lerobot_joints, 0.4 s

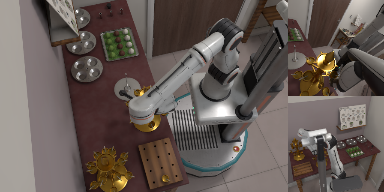R joints -36 12 96 -64 142 120, 404 176 234, 4 -9 -100, -74 -67 3, 21, tips 21 37 177, 22 97 179, 9 61 103, -14 58 89, -31 56 83. Torso joints 453. Base. Camera 497 717 1358, -3 -47 -88, -100 7 0
{"j1.pos": -36.0, "j2.pos": 12.3, "j3.pos": 96.0, "j4.pos": -63.7, "j5.pos": 141.6, "j6.pos": 120.4, "grip.pos": 15, "thumb_x.pos": 21.2, "thumb_y.pos": 36.7, "thumb_z.pos": 176.7, "index_x.pos": 21.8, "index_y.pos": 96.8, "index_z.pos": 178.5, "middle_x.pos": 8.8, "middle_y.pos": 61.3, "middle_z.pos": 103.0, "ring_x.pos": -13.9, "ring_y.pos": 57.8, "ring_z.pos": 89.5, "little_x.pos": -30.7, "little_y.pos": 56.3, "little_z.pos": 82.9, "t1.pos": 452.5, "forward.pos": 0.0, "left.pos": 0.0, "turn_left.pos": 0.0}

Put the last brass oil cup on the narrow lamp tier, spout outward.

{"j1.pos": -39.9, "j2.pos": 12.2, "j3.pos": 95.5, "j4.pos": -63.0, "j5.pos": 142.3, "j6.pos": 122.2, "grip.pos": 15, "thumb_x.pos": 21.4, "thumb_y.pos": 36.9, "thumb_z.pos": 176.7, "index_x.pos": 21.6, "index_y.pos": 95.4, "index_z.pos": 178.4, "middle_x.pos": 8.7, "middle_y.pos": 61.7, "middle_z.pos": 105.5, "ring_x.pos": -13.8, "ring_y.pos": 57.2, "ring_z.pos": 93.5, "little_x.pos": -29.9, "little_y.pos": 55.7, "little_z.pos": 83.9, "t1.pos": 452.5, "forward.pos": 0.0, "left.pos": 0.0, "turn_left.pos": 0.0}
